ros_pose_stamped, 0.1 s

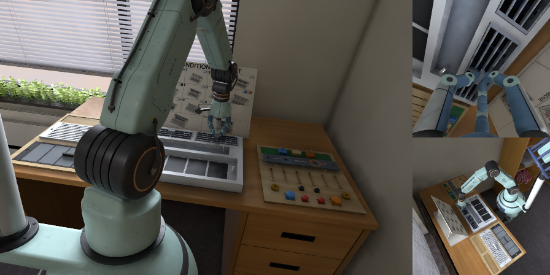R 444 -154 59, -4 -1 -100, 100 -1 -4, 3, tips 0 -12 146, 6 6 144, -5 6 144. Base. Camera -364 -177 562, 84 7 -54, 13 -99 7
pose: {position: {x: 0.4442, y: -0.1544, z: 0.0591}, orientation: {x: -0.709, y: -0.705, z: 0.020, w: 0.010}}
gripper: {position: 0.0030}
thumb: {thumb_x: 0.0000, thumb_y: -0.0124, thumb_z: 0.1459}
index: {index_x: 0.0064, index_y: 0.0057, index_z: 0.1437}
middle: {middle_x: -0.0048, middle_y: 0.0058, middle_z: 0.1440}
base: {forward: 0.0000, left: 0.0000, turn_left: 0.000}

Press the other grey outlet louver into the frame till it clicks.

pose: {position: {x: 0.4442, y: -0.1544, z: 0.0541}, orientation: {x: -0.709, y: -0.705, z: 0.020, w: 0.011}}
gripper: {position: 0.0091}
thumb: {thumb_x: 0.0000, thumb_y: 0.0082, thumb_z: 0.1340}
index: {index_x: -0.0113, index_y: -0.0068, index_z: 0.1288}
middle: {middle_x: 0.0132, middle_y: -0.0092, middle_z: 0.1280}
base: {forward: -0.0001, left: 0.0000, turn_left: 0.000}
